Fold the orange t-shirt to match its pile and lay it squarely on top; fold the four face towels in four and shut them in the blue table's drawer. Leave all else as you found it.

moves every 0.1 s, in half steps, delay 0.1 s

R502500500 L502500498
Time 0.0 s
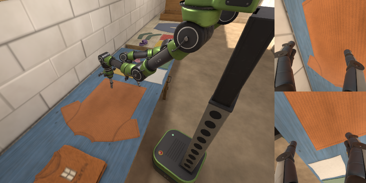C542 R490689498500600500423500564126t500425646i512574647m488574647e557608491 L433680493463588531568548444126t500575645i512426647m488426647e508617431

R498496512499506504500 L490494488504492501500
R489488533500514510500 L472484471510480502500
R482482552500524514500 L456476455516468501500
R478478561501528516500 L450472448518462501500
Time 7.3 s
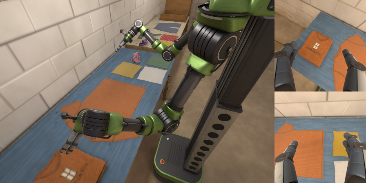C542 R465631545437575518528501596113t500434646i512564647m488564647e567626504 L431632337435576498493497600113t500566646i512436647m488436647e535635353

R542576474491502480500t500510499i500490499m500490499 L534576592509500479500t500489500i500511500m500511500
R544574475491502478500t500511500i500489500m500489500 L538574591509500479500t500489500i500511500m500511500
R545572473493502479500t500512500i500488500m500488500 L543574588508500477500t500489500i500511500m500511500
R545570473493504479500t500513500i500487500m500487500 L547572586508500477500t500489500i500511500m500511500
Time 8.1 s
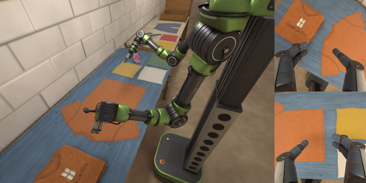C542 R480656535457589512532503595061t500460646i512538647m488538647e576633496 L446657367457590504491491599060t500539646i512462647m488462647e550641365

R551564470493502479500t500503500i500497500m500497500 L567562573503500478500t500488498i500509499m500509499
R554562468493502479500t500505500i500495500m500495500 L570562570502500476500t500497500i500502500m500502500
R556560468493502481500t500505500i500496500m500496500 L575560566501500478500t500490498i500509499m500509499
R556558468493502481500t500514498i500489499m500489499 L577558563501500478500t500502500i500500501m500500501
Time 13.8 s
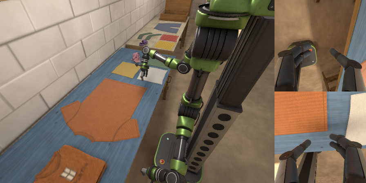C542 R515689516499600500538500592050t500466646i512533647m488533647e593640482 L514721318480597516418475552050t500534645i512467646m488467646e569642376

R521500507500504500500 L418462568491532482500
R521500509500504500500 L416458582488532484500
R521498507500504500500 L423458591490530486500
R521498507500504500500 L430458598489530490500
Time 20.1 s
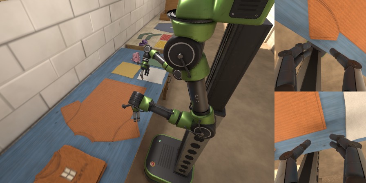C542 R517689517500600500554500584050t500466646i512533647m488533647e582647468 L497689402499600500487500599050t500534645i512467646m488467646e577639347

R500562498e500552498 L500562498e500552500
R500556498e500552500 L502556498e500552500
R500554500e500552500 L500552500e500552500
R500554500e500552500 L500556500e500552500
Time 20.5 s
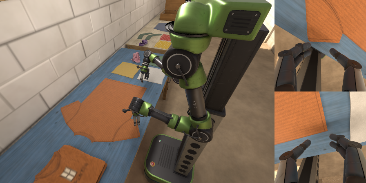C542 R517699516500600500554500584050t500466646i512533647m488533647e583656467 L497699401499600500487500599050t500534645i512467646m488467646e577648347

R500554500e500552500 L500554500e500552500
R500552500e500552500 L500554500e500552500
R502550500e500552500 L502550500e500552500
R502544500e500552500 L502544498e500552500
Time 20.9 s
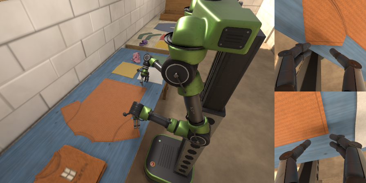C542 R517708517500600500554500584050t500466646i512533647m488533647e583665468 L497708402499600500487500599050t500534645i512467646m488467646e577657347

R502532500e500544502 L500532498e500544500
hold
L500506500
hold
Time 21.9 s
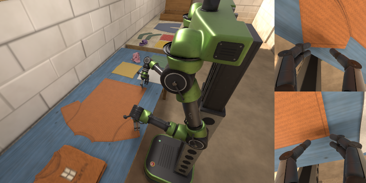C542 R517713516500600500554500584050t500466646i512533647m488533647e582671468 L497713401499600500487500599050t500534645i512467646m488467646e577662347

R495538491500486500500 L505540497
R493540491500486500500 L505542495500496500500
R493540491502486500500 L505540495500496498500
R495536491502488500500 L503536496
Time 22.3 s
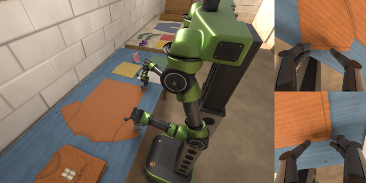C542 R515720515500600499547500588050t500466646i512533647m488533647e582671468 L497720401500600499485500599050t500534645i512467646m488467646e578662347

R499526496500492500500 L502528498
R500518498500496500500 L500520500502498500500
R500514500 L500514498
R500514498 L500512500
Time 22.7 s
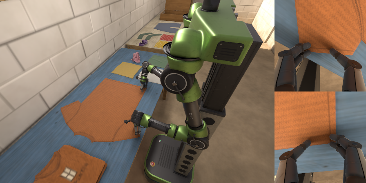C542 R515724515500600500543500590050t500466646i512533647m488533647e582671468 L498724401501600500484500599050t500534645i512467646m488467646e578662347

R500514498 L500512500
R500512498 L500512500
hold
hold
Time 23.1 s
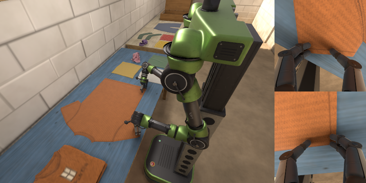C542 R515725514500600500543500590050t500466646i512533647m488533647e582671468 L497725401500600500483500599050t500534645i512467646m488467646e578662347

Rt500504500i500496500m500496500 Lt500497501i500503501m500502501
Rt500505500i500495500m500495500 Lt500495501i500504501m500504501
Rt500506500m500495500 Lt500495500
Rt500506500i500495500m500495500 Lt500494500i500505500m500505500
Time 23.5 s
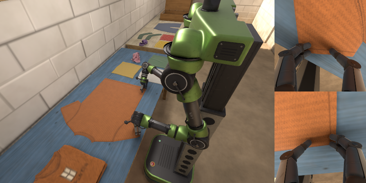C542 R515725514500600501543499590044t500469646i512531646m488530647e582671468 L497725401500600500483500599046t500531646i512469647m488468647e578662347

Rt500506500i500495500m500495500 Lt500494500i500505500m500505500
Rt500506500i500495500m500495500 Lt500494500i500505500m500505500
Rt500506500i500495500m500495500 Lt500494500i500505500m500505500
Rt500506499i500495500m500495500 Lt500494500i500505500m500505500
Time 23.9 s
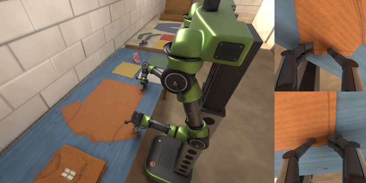C542 R515725514500600501543499590034t500475646i512527646m488526647e582671468 L497725401500600500483500599036t500526646i512473647m488473646e578662347

Rt500506499m500495500 Lt500494500i500505500m500505500
Rt500506499i500496500m500495500 Lt500494500i500505500m500504500
Rt500505500i500496500m500495500 Lt500494499i500505500m500504500
Rt500505500i500496500m500495500 Lt500494499i500505500m500504500
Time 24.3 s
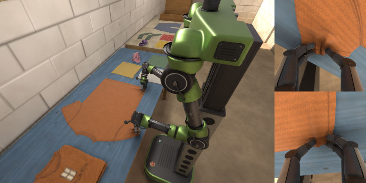C542 R515725514500600501543499590024t500481645i512523646m488521646e582671468 L497725401500600501483499599025t500520646i512479646m488478646e578662347

Rt500505500i500496500m500495500 L502510498498500500500t500494499i500505500m500504500
Rt500505500i500496501m500495500 Lt500495500i500505500m500504500
Rt500506500m500495500 Lt500496500i500504500
Rt500506499i500496500m500496500 Lt500496500i500504500m500503500
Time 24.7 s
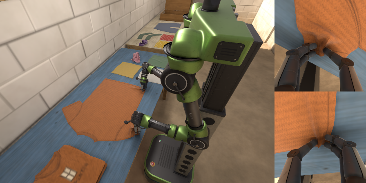C542 R515725514500600501543500590015t500485646i512519646m488515646e582671468 L497725401500600500483500599015t500515645i512484646m488483646e578662347

Rt500506499i500495500m500495500 Lt500501500i500504500m500503501
Rt500506499m500495500 Li500504500m500503501
Ri500496500m500495500 Li500504500m500504500
Rt500505500i500496500m500495500 Li500504500m500504500
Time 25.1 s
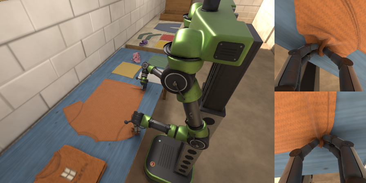C542 R515725514500600500543500590006t500490646i512515646m488510647e582671468 L497725401500600500483500599011t500515645i512488646m488486646e578662347

Rt500501500m500495500 Li500504500m500504500
Ri500496500m500495500 Li500504500
Ri500496500m500494499 Li500504501m500503501
Ri500496500m500499499 Li500504501m500503501
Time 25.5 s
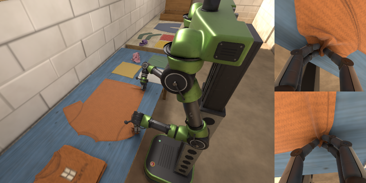C542 R515725514500600500543500590003t500489646i512512646m488508647e582671468 L497725401500600500483500599007t500516645i512492646m488490646e578662347

Ri500495500 Li500505500m500504500
Ri500495500 Li500505500m500504500
Ri500495500 Li500505500m500504500
Rt500506498i500497499m500497499 Lm500504500
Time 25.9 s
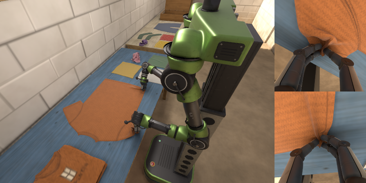C542 R515725514500600500543500590002t500489646i512509647m488508647e582671468 L497725401500600500483500599004t500516645i512497647m488494646e578662347

Rt500515493i500491496m500490496 Lm500504500
Rt500524487i500484492m500483492 Li500501499m500499500
Rt500526485i500482491m500481491 Lt500491496i500507496m500505497
Rm500483491 Lt500482492i500514493m500512494
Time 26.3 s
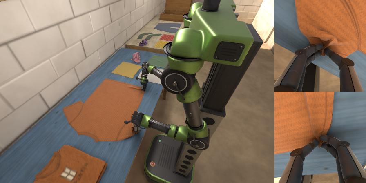C542 R515725514500600500543500590000t500491645i512508646m488505646e582671468 L497725401500600500483500599002t500517645i512499646m488496646e578662347

Rt500524486 Lt500476488i500519490m500517491
L502508498
Rm500484492
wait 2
R500492500500500502500 L500480500500504500500
R500478500501500504500 L498454500500506500500
R498468502 L491434503500508500500
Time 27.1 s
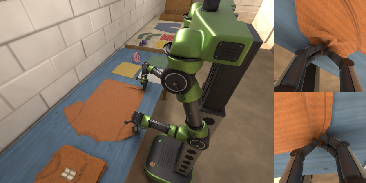C542 R515725514499600500543500590000t500491645i512508646m488505645e582671468 L497724401500600500484500599000t500515644i512500646m488499645e578662347

R495468503503500507500 L487430506500508498500
R491470505503500507500 L478432509500508498500
R489472506503500507500 L474434510500506500500
R485472506503500507500 L468436513498506500500
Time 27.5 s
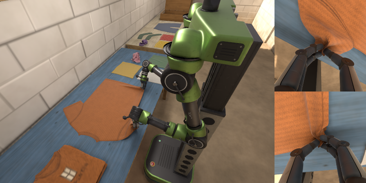C542 R514719515496600502543500590000t500492645i512508646m488505645e583671467 L494711402500600501489499599000t500515644i512500646m488499645e574664349

R483472507 L463438514498508500500
R481474507501500506500 L457442518500508500500
R480476509501500504500 L453446519500508500500
R478478509501500504500 L446450522500508500500
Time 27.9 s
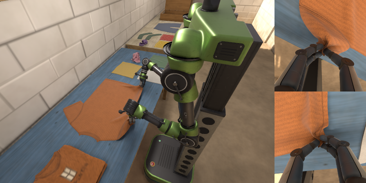C542 R510714516492600503543501590000t500492645i512508646m488505645e581671469 L488700404500600500493500600000t500515644i512500646m488499645e564668354

R476480510503500505500 L442452523500508500500
R472482512 L437456525500508498500
R472484512501500504500 L435460526500506498500
R470484513501500504500 L431464528500508500500
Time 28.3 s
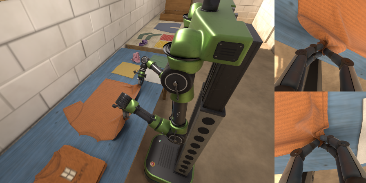C542 R506710518490599505543500590000t500492645i512508646m488505645e578670472 L478692409500600500498500600000t500515644i512500646m488499645e549671361

R468486513 L429468529500508500500
R468490513 L427474529500508500500
R466492513502500502500 L424480531500506500500
R466494513 L422486532500506502500
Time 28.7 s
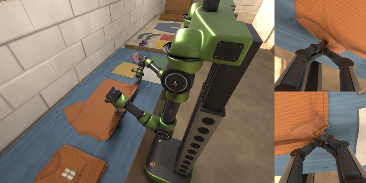C542 R500707520489599505543500590000t500492645i512508646m488505645e574670475 L465686414501600500503500600000t500515644i512500646m488499645e533670367

R465496515 L422490532502508502500
R465498515500500502500 L422494532502508502500
R465500515 L422500532502508500500
R466504513 L420506532500508500500
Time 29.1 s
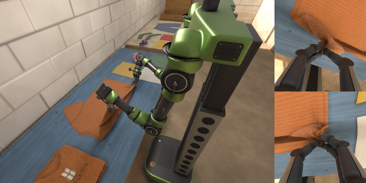C542 R494707523488599505543500590000t500492645i512508646m488505645e570669479 L451685420500600500507500600000t500515644i512500646m488499645e519668373

R468506513 L426510531
R478504509 L448508520500504502500
R489502504
hold
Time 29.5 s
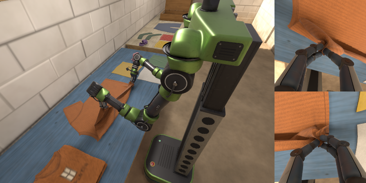C542 R488707525488599505543501590000t500492645i512508646m488505645e566668482 L439686425501600500510500599000t500515644i512500646m488499645e510665377

hold
hold
hold
hold
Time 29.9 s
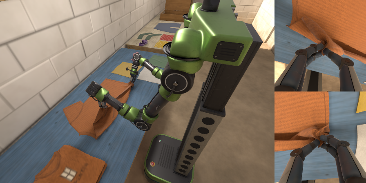C542 R488707525487599505543501590000t500492645i512508646m488505645e566668482 L439686425500600500511500599000t500515644i512500646m488499645e510665377

hold
hold
hold
hold
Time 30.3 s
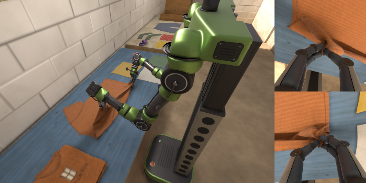C542 R488707525487599505543501590000t500492645i512508646m488505645e566668482 L439686425500600500510500599000t500515644i512500646m488499645e510665377

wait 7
L500502500
R498506502498500498500 L489514504500504500500
R495512503499500496500 L476526510500506500500
R491516503499500496500 L468536513500508500500
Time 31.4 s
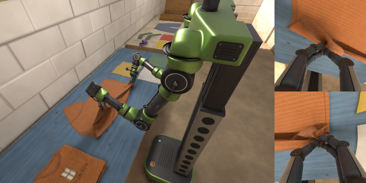C542 R488708525488599505543501590000t500492645i512508646m488505645e565667482 L437688425500600500512500599000t500515644i512500646m488499645e509664377

R491518503499500496500 L465540515500510500500
R491516503499500496500 L466540513502510500500
R493516503499500496500 L465540515502510500500
R491516503499500496500 L466540513502508500500
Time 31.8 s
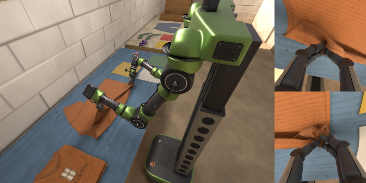C542 R486711526491600504543500590000t500492645i512508646m488505645e563667484 L431694428501600500518500598000t500515644i512500646m488499645e504662379

R491518503497500495500 L465540515500508502500
R491518503499500496500 L468542513500508502500
R493520503499500496500 L472542512500508502500
R496520501499500496500 L474546510
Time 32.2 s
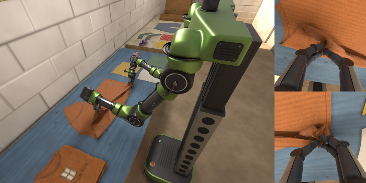C542 R485714527494600503543500590000t500492645i512508646m488505645e561666485 L425702431500600500523500597000t500515644i512500646m488499645e500659381

R496518501499500496500 L474546508502506500500
R496518501499500496500 L474546510502506500500
R495520503499500496500 L474546510500506500500
R497520504499500496500 L476546510500506502500
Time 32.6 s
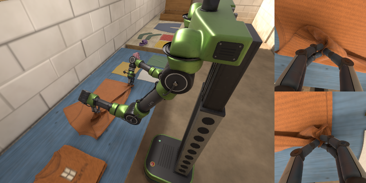C542 R484717527497600501543500590000t500492645i512508646m488505645e559665487 L420710432501600500526500597000t500515644i512500646m488499645e495656383

R498520502499500496500 L476546510500506502500
R496520501499500496500 L476546508
R496518501 L476542508502506500500
R498514502498500498500 L485530506
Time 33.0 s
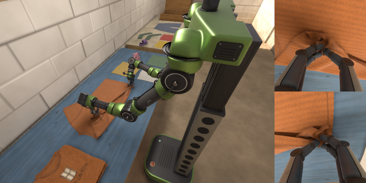C542 R483720528500600501543500590000t500492645i512508646m488505645e557664488 L416718434500600500529500596000t500515644i512500646m488499645e490653385

R500508500
L500504500500500502500
hold
hold
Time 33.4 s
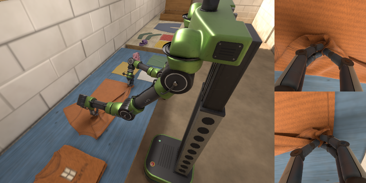C542 R483721528500600500543500590000t500492645i512508646m488505645e557664489 L415719435500600500530500595000t500515644i512500646m488499645e489652385

hold
R505496497 L513486492500498500500
R509490495500502500500 L528472486500494500500
R513486494 L540458480500492500500
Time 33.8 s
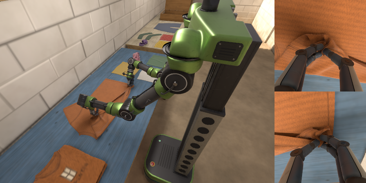C542 R483721527500600500543500590000t500492645i512508646m488505645e557664488 L416717434500600500529500596000t500515644i512500646m488499645e491654384

R515484494 L544456479500492500500
R513486494500502500500 L544454479500492500500
R511486496 L544456481500492500500
R511486496500502500500 L542456480500492498500
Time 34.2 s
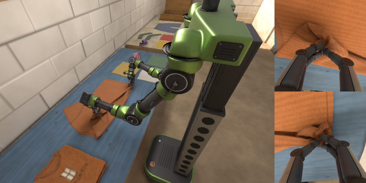C542 R485718526500600500544500590000t500492645i512508646m488505645e559665487 L424709430499600500524500597000t500515644i512500646m488499645e500659381

R513484496500502500500 L542458480500492498500
R515486494 L542456478500492498500
R513486494500502500500 L544456479500492500500
R513486494500502500500 L544456479500492500500
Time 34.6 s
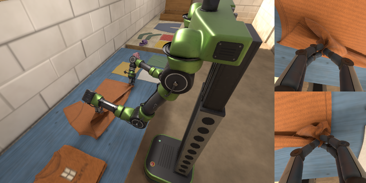C542 R487715526500600500545500589000t500492645i512508646m488505645e561666486 L431701427500600501519500598000t500515644i512500646m488499645e506663378

R513484496 L544456481498492500500
R515484494 L544456479498492500500
R515484494 L546458477500490498500
R515484492 L546458477500488498500
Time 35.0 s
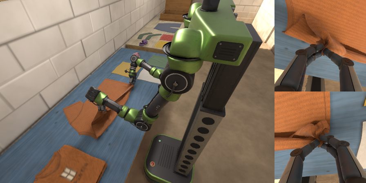C542 R489712525500600500546500589000t500492645i512508646m488505645e562666485 L438693424500600500514500599000t500514644i512500646m488499645e512665376

R515482492 L548458475500486498500
R515482492 L548456477500486500500
R515482494 L548456475500486500500
R517482495 L546458477500486500500
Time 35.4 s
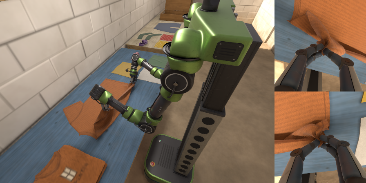C542 R492709524500600500546500589000t500492645i512508646m488505645e564667483 L446686420500600500506500600000t500514644i512500646m488499645e518667373

R517482493 L546458475500486500500
R517484493 L548458475498486500500
R517486493 L548460475498486500500
R517494495 L546484477
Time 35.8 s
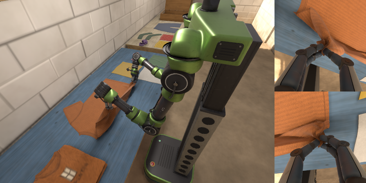C542 R494706523500600500546500589000t500492645i512508646m488505645e565667482 L454678415499600500498500600000t500514644i512500646m488499645e523669371

R517506495 L544510479
R515514494 L544530481500498498500
R515518494 L542534480
R515516494 L542536480
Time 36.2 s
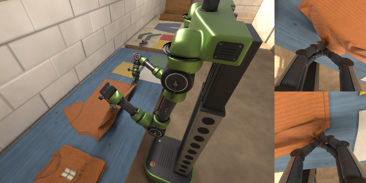C542 R497707522500600500546500589000t500492645i512508646m488505645e567668481 L462681412500600500495500600000t500514644i512500646m488499645e531670368

R515516494 L537538482
R507516497 L513542494500506500500
R496518501 L483544505500510500500
R487518504 L459546516500514500500
